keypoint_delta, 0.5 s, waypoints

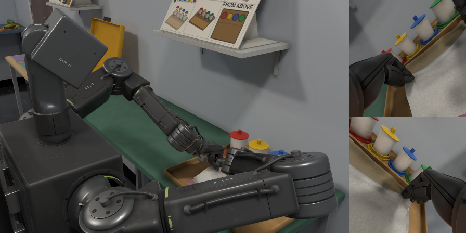R 257 598 801, 19 97 14, 79 -23 56, 0, tips 11 38 105, 17 41 105, 3 43 107, -11 38 102, -23 40 92. L 136 600 933, 18 97 14, -79 23 -57, 0, tips 10 -38 104, 17 -38 104, 2 -43 107, -11 -38 102, -24 -40 92. Base. Camera 645, 0 41 91, 100 0 0

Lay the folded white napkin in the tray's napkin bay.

R507501505489502493497501498t504525489i499487494m501491495r500500500l500500500 L505501504494500495494502495t506479490i500510495m503512494r500499500l500500500
